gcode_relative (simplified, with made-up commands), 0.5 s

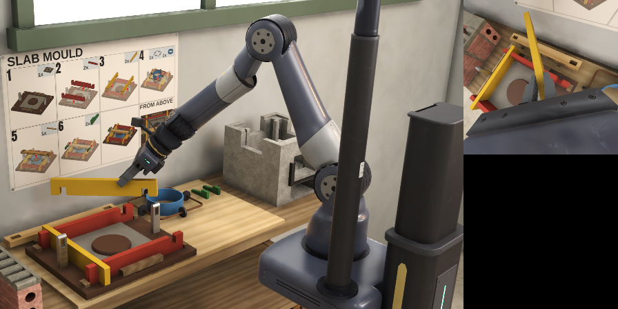R 576 246 171, 49 48 -73, 69 -72 -1, 14. Base. Camera -774 1233 879, 65 -67 -35, -71 -71 4

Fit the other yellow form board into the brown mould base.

G91 G1 X-82.5 Y-13.3 Z-8.2 A0.9 B-1.0 C-29.2 S0.0
